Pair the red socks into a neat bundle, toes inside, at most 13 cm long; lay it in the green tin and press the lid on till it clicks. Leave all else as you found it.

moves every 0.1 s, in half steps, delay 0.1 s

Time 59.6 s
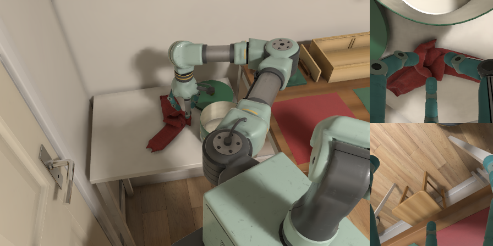C549 R608685354500600500450500587142t500418647i571541647m429541647e649639298 L493704444500600500514500401033t500526645i521488645m479488645e560637426

Lt500500501i501499501m498499501
L505504493t500498500i497502500m503502500
Lt500503501i503498502m496498502
L500498497t500502501
Lm497498501
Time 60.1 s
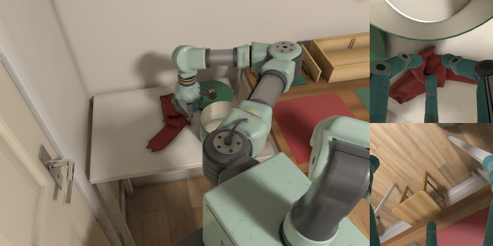C549 R608685354500600500450500587142t500418647i571541647m429541647e649639298 L494706443500600500510500400032t500525646i520488646m479488646e561638425

Li502499501
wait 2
L500504497t500498499i498501499m501501499
L502512496t500493498i491505497m508504498
L503526495t500498500i497502499m502501500
L505536493t500494498i492505496m508505497
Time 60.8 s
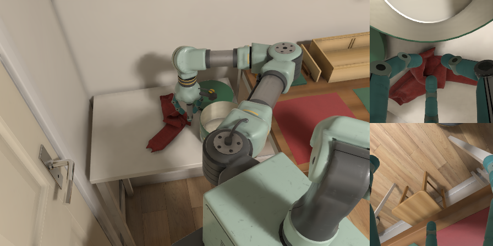C549 R608685354500600500450500587142t500418647i571541647m429541647e649639298 L494708443500600500510500400026t500522645i517490645m482489645e561640425

L503544495t500502501i504498501m497499501
L503546495i504498502
L502544496
L499538496
L499530496
